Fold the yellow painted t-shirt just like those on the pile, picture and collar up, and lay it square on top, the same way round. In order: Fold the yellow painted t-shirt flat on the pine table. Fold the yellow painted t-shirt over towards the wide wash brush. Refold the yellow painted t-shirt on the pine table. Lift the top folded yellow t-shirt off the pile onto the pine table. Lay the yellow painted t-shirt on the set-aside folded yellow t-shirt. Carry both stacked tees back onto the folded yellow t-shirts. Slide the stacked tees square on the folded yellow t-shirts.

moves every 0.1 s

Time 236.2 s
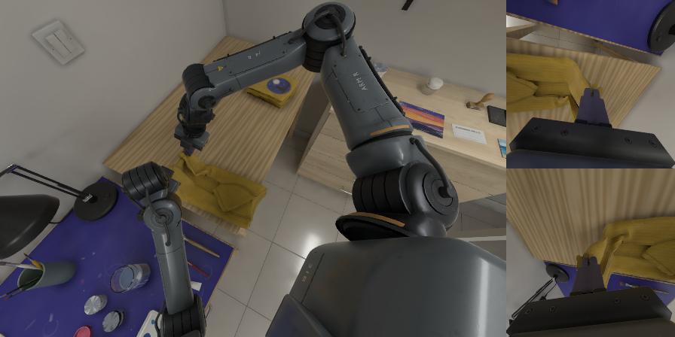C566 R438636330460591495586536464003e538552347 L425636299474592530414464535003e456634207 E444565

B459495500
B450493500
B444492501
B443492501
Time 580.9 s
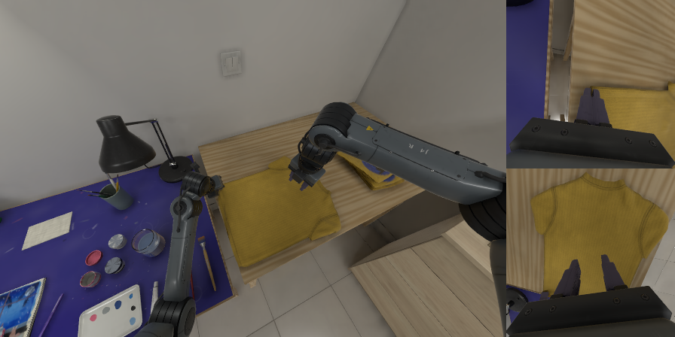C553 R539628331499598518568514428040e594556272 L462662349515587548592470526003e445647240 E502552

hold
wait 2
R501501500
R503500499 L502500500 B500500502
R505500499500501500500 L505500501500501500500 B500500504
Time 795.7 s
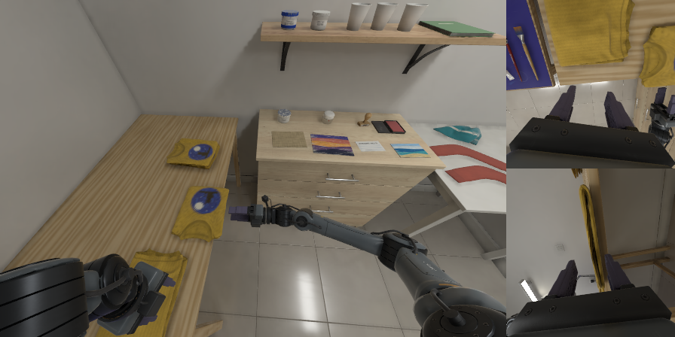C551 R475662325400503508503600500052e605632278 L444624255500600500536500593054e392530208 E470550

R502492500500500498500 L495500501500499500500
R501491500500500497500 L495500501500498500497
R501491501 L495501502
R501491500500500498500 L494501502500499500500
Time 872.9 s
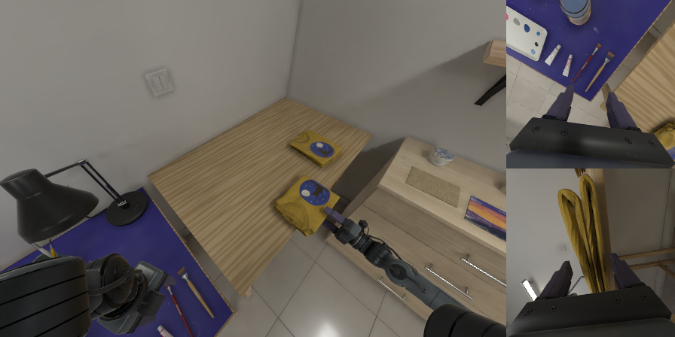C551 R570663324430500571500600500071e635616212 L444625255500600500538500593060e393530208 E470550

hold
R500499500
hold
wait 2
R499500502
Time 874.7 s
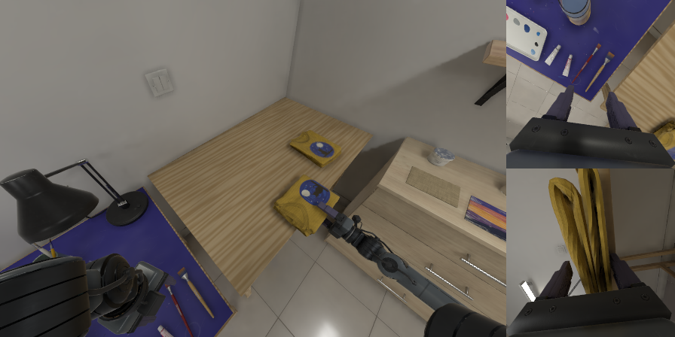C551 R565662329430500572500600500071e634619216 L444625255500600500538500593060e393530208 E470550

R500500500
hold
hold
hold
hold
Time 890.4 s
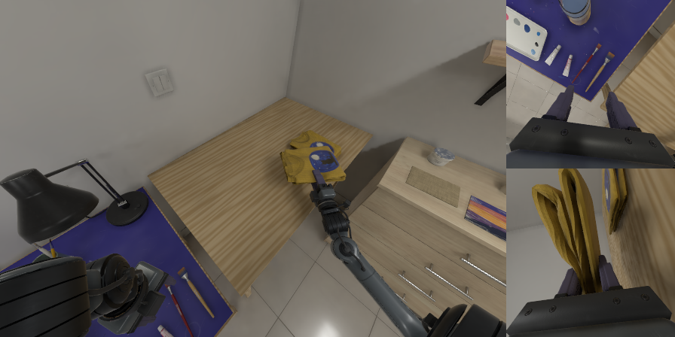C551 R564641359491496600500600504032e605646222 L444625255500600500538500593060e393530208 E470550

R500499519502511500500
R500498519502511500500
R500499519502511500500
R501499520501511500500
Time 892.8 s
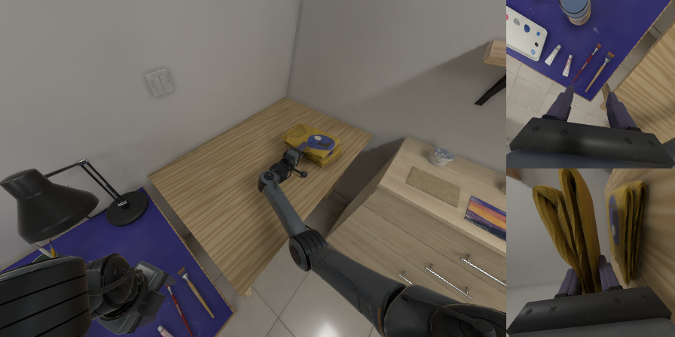C551 R565642403570497572502600503032e539636283 L444625255500600500538500593060e393530208 E470550

R501501506501502499500
R502501505501502499500
R503501504501503499500
R502500504501503499500
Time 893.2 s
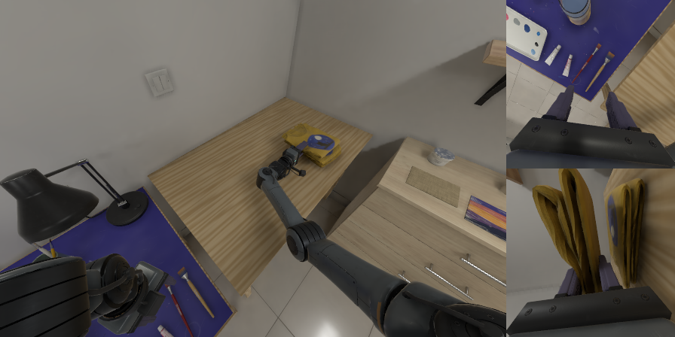C551 R566643405572497569502600502032e537630288 L444625255500600500538500593060e393530208 E470550

R501500504501502499500
R502501503501502499500
R503501502501502499500
R503500502501502499500
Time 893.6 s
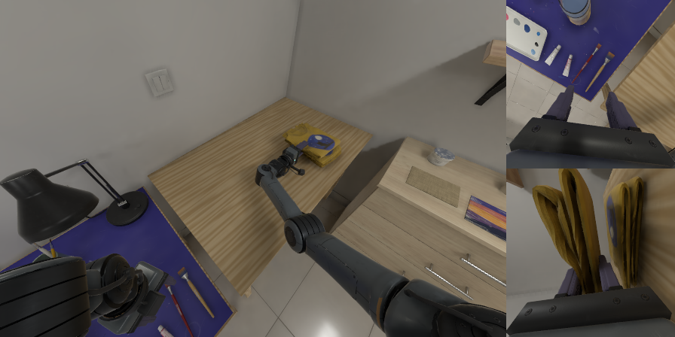C551 R567644407574498567501600502032e536625292 L444625255500600500538500593060e393530208 E470550

R502500502501502498500
R502500501500502499500
R503500501500502499500
R503500501501502499500
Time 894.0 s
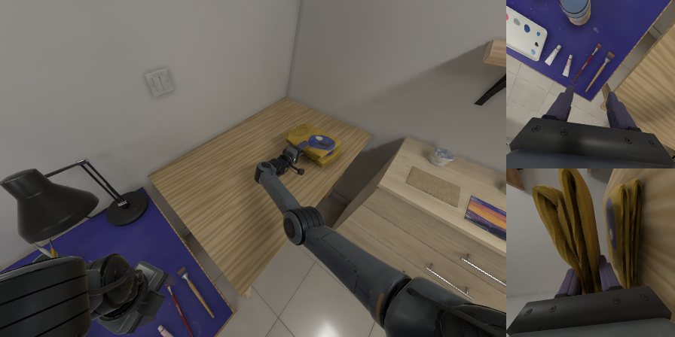C551 R568645407576498565502600501032e535621295 L444625255500600500538500593060e393530208 E470550

R502499501501502499500
R501499501
hold
hold
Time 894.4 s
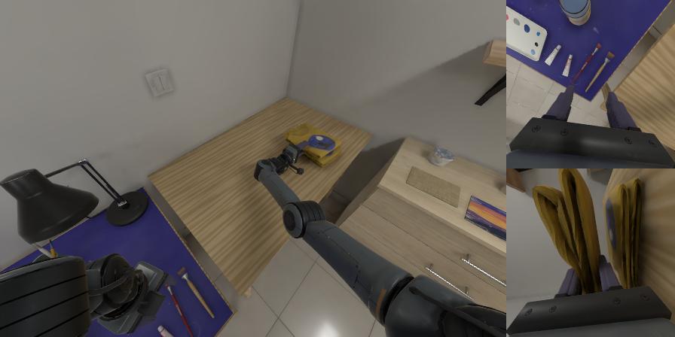C551 R568645408577498563501600501032e534616298 L444625255500600500538500593060e393530208 E470550

hold
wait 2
R501498499
hold
hold
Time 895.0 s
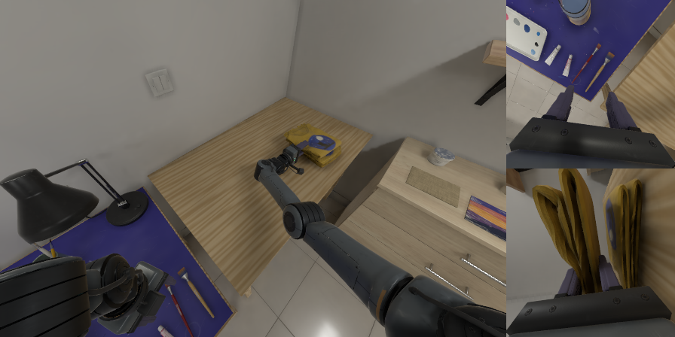C551 R568645408577499563501600501032e534617298 L444625255500600500538500593060e393530208 E470550

hold
R500498500
hold
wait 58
R501500500
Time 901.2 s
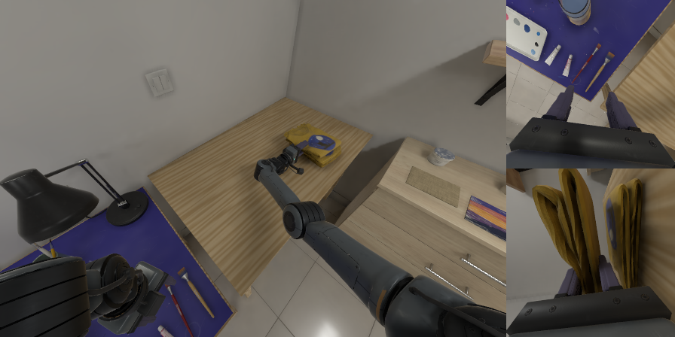C551 R568645408577498563501600501032e534617298 L444625255500600500538500593060e393530208 E470550

R501501500501500499500
R502501501
R502502501500500500500
R501502500
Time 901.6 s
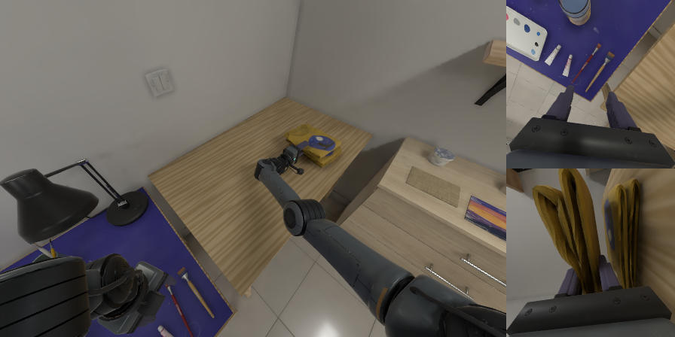C551 R568646408577500563500600500032e535615299 L444625255500600500538500593060e393530208 E470550

R501502500
R501503501500500500500
R501503501
R501502500500500500500
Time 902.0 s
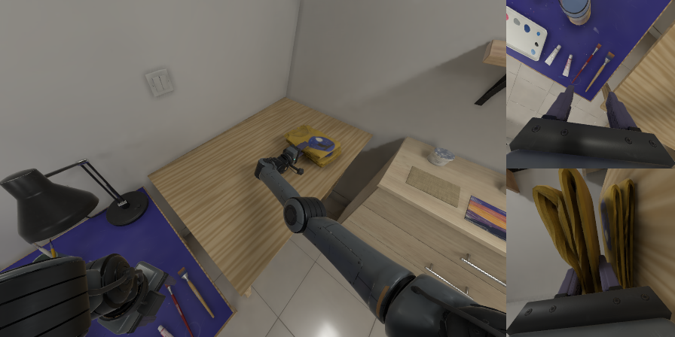C551 R569648409577502563499600499032e535613301 L444625255500600500538500593060e393530208 E470550

R501502500
R501503500500500499500
R501502500
R501501500
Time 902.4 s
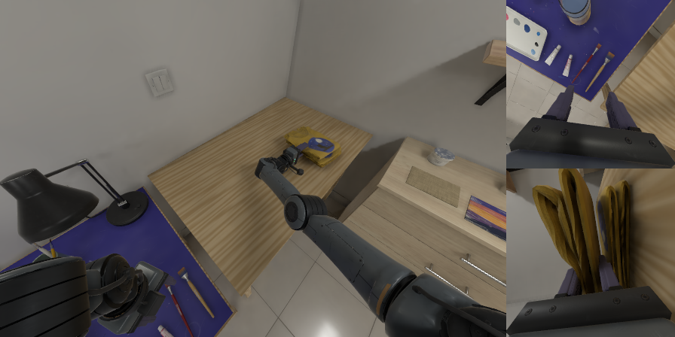C551 R569649409577503563498600498032e535612301 L444625255500600500538500593060e393530208 E470550

R501502500500500500500
R501502500
R501501500
R500501499
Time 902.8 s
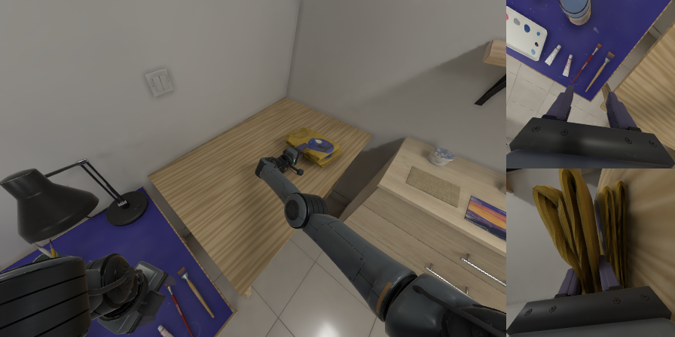C551 R569650409577504563496600497032e535611302 L444625255500600500538500593060e393530208 E470550

R500501499500500499510
R500501499500500499507
hold
hold
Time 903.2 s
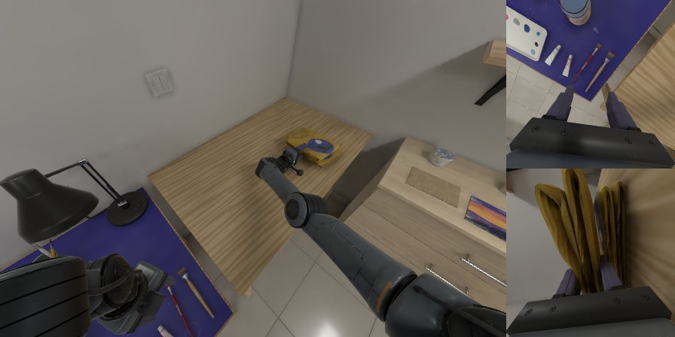C551 R569651409577504563497600497042e535611302 L444625255500600500538500593060e393530208 E470550

hold
R500499500501500500505
hold
R500500500500500500500
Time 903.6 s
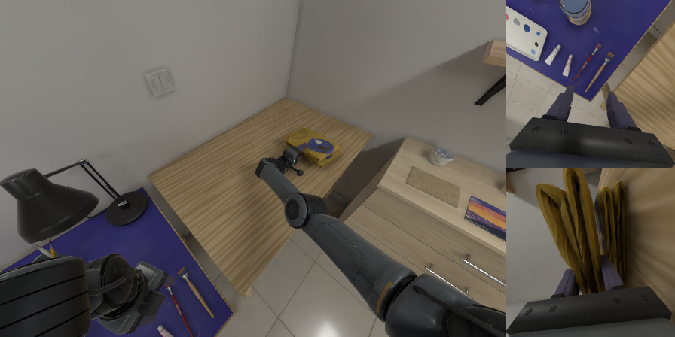C551 R569651409577503563497600498040e535611302 L444625255500600500538500593060e393530208 E470550

hold
hold
R500499500500500500506
hold
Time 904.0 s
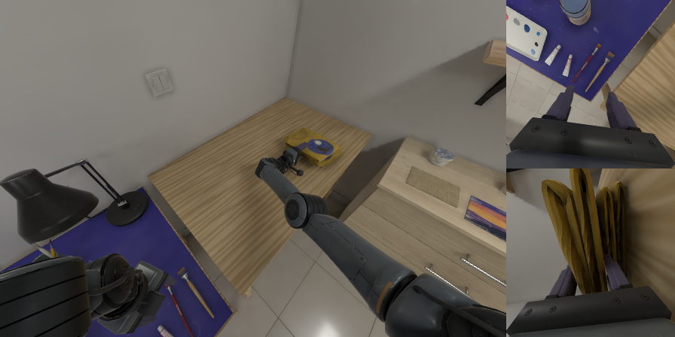C551 R569651409577504563497600498050e535612302 L444625255500600500538500593060e393530208 E470550

R500500500500500500506
hold
R500500500500500500506
hold
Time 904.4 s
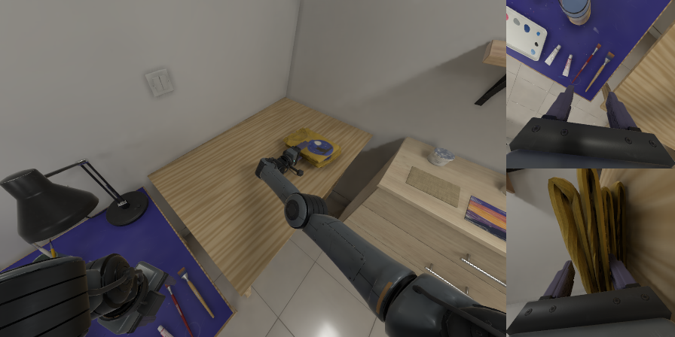C551 R569651409577504563497600498062e535612302 L444625255500600500538500593060e393530208 E470550

R500500500500500500506
hold
R500500501500500500506
R500499501
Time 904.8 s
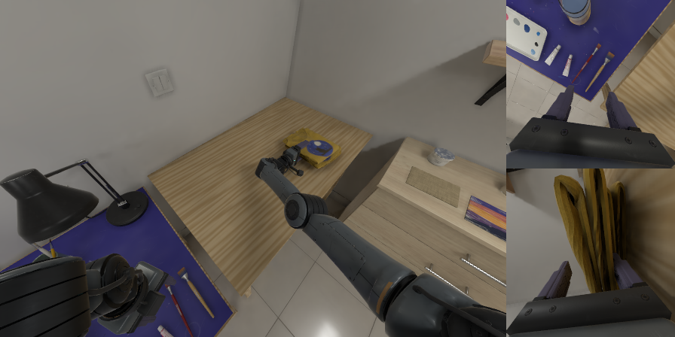C551 R569651409577504563497600498074e535611302 L444625255500600500538500593060e393530208 E470550

R500498500500500500506
hold
R500500500500500500506
R500499500
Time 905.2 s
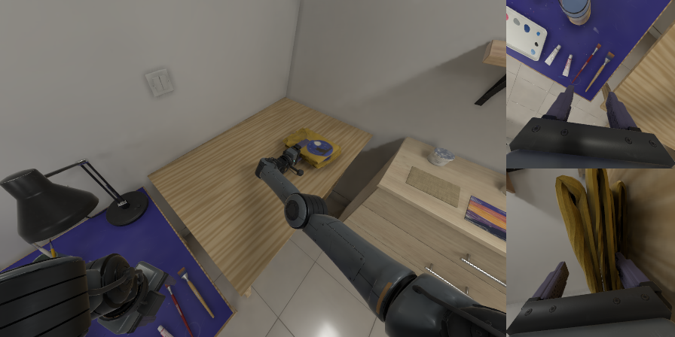C551 R569650409577503563497600498086e535612302 L444625255500600500538500593060e393530208 E470550

hold
hold
hold
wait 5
R497501499
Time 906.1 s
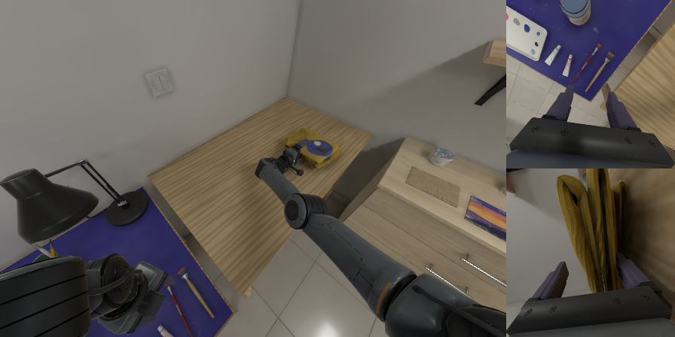C551 R569650409577503563497600498086e535612302 L444625255500600500538500593060e393530208 E470550

R495501496e495506494
R492501494e493513488
R490501491e492514487
R489500490e492513487
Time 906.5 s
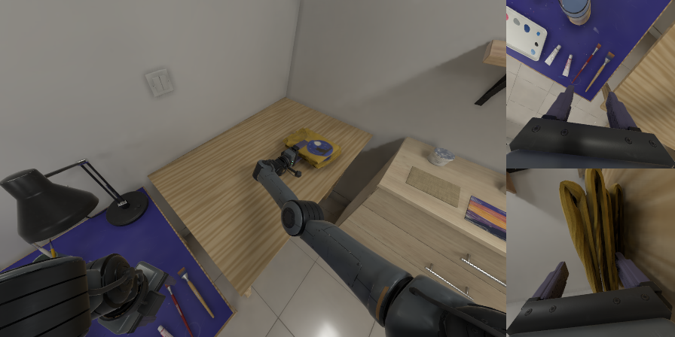C551 R566651406577504563497600498086e533616298 L444625255500600500538500593060e393530208 E470550

R488499490
R488500490
R489500490
R490499490
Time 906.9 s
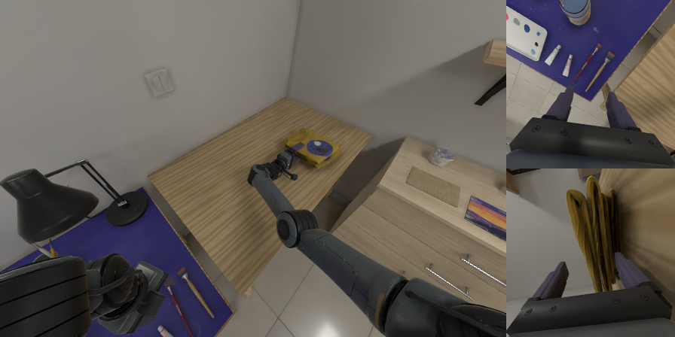C551 R561650403577504563497600498086e529620293 L444625255500600500538500593060e393530208 E470550

R490499491
R491498493
R493497494
R495495496
